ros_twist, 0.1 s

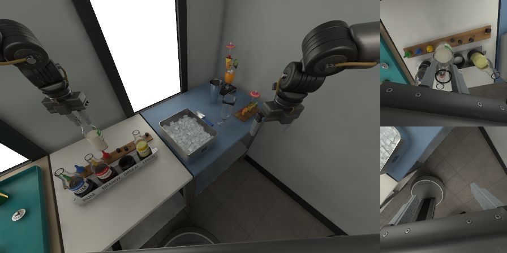R 450 -310 281, 0 0 -100, 9 -100 0, 110. L 536 401 276, 0 0 -100, 15 -99 0, 30. Base. Camera 130 -4 667, 68 -4 -74, -5 -100 0

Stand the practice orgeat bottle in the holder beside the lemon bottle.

right_twist: {linear: {x: 0.000, y: 0.000, z: 0.000}, angular: {x: 0.00, y: 0.00, z: 0.00}}
right_gripper: {position: 0.110}
left_twist: {linear: {x: -0.053, y: -0.121, z: -0.004}, angular: {x: -0.03, y: 0.01, z: -1.91}}
left_gripper: {position: 0.000}
cmd_vel: {linear: {x: 0.000, y: 0.000}, angular: {z: 0.00}}
